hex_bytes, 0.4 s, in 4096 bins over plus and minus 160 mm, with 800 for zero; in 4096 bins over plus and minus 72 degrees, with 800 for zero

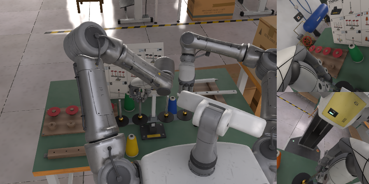R 211 805 948, 1 100 0, -18 0 -98, 0, tips 17 43 134, 26 59 135, 6 58 135, -11 43 70. L 2 804 920, -1 100 -1, 88 0 -47, 2, tips 17 -40 134, 26 -58 135, 7 -60 135, -11 -43 71. Base. Camera 1028, -1 64 77, 100 1 0

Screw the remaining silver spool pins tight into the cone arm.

81F80E80C80A800D58FFF8077F881280780B81180880380F8008017E17EF7FB7F87F6807D58FFF7FA7D07F87F98217FB7F480E7F27FF8067C1800800800
